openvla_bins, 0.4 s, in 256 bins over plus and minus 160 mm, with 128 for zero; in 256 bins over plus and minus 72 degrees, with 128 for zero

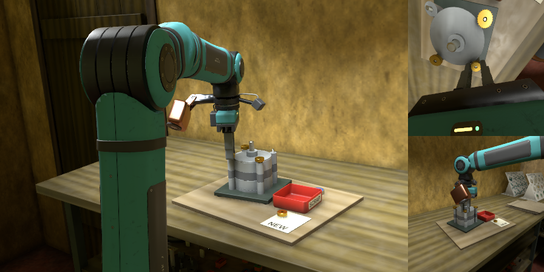R 69 45 1281, 7 96 27, -16 28 -95, 20. Camera 509, -7 -96 -26

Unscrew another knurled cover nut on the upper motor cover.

128 128 128 121 46 105 0
